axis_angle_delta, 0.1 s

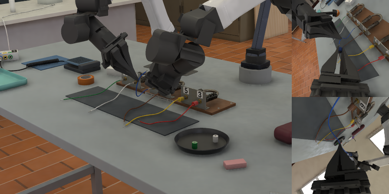R 417 -118 911, -9 81 -58, -84 25 48, 0. L 428 -37 958, -15 -85 -51, -63 48 -62, 11. Camera 1302 758 1293, -68 -65 -33, -68 73 -4

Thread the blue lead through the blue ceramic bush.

right position: 0.2 0.5 -0.3; rotation: -0.82 0.26 -0.51 2.2
left position: 0.2 0.1 -0.4; rotation: 0.85 -0.40 0.34 1.4; gripper: 0.7
